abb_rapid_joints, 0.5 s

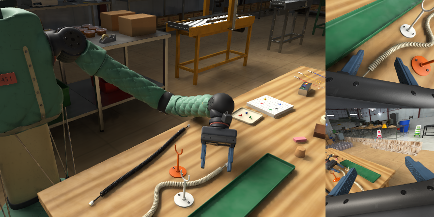R joints 35 52 -12 123 -110 43 -3, 771 -283 313, 76 64 -7, 64 -76 12, 110. L joints 32 44 -17 102 -102 72 -29, 844 334 30, 45 -62 -64, -81 -59 0, 70. Torso joints 533. Camera 1237 -243 584, -66 59 -46, 67 74 0
T_ROB_R: MoveAbsJ [35.0,52.0,-12.3,123.0,-110.3,43.0,-2.6], vmax, fine, tool0;
T_ROB_R: g_MoveTo 110.0;
T_ROB_L: MoveAbsJ [31.9,44.2,-17.0,101.6,-102.0,72.2,-29.4], vmax, fine, tool0;
T_ROB_L: g_MoveTo 70.3;
Set_torso [533.0];

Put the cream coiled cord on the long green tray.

T_ROB_L: MoveAbsJ [31.1,44.1,-17.1,101.3,-102.2,71.4,-30.1], vmax, fine, tool0;
